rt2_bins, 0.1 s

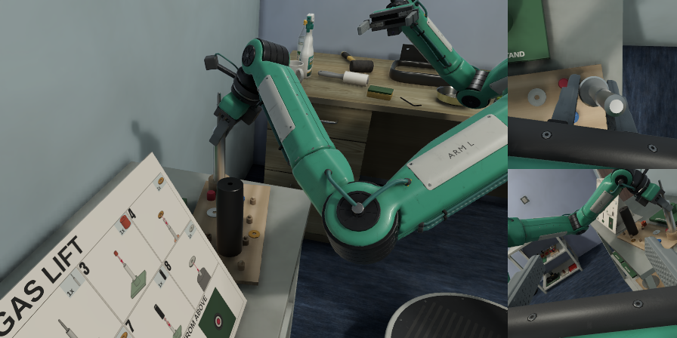R 519 -53 348, -17 98 -7, 94 14 -31, 110. L 662 411 150, 46 13 -88, 27 -96 0, 27. Camera 99 1016 549, 53 -69 -50, -78 -63 4

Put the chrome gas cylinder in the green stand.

0 128 128 128 128 128 128 0 128 128 133 128 128 128 216
